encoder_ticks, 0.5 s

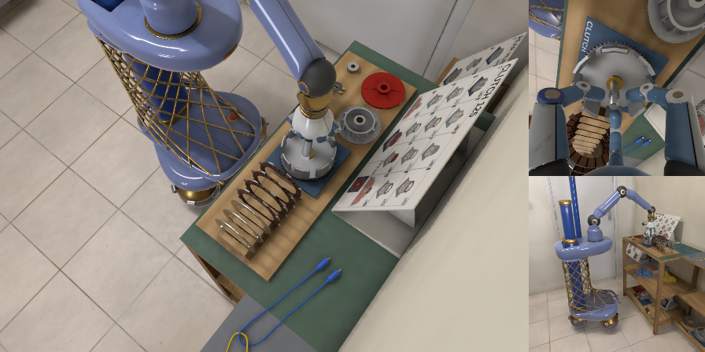R joints 8 42 -1 84 0 52 -3, 592 -83 908, 1 -1 -100, 100 -10 2, 33, tips 0 -26 132, 19 11 131, -23 11 132. Torso joints 538. Base. Camera 858 -518 1838, -29 29 -91, 78 63 -5
2140,2528,2040,3009,2046,2644,2015,33,0,-26,132,19,11,131,-23,11,132,538,0,0,2048

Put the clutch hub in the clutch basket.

2140,2502,2040,2993,2046,2690,2015,37,0,-27,133,22,13,132,-23,13,132,538,0,0,2048
